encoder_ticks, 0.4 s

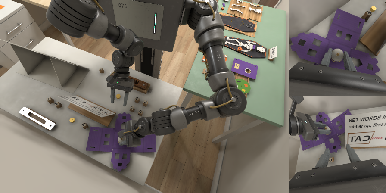R joints 117 -21 -122 130 -75 -26 60, 433 -17 121, 61 0 -79, 0 -100 0, 52. L joints 74 27 -91 93 -44 -10 -101, 580 36 28, 23 -57 -79, -93 -38 0, 36. Torso joints 679. Base. Camera 708 181 767, -46 -12 -88, -26 97 1
3374,1812,660,3522,1199,1754,2729,52,2893,2356,1012,3108,1550,1936,896,36,679,0,0,2048

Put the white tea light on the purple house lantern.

3374,1812,660,3522,1199,1754,2728,52,2883,2354,1009,3101,1559,1933,887,48,679,0,0,2048
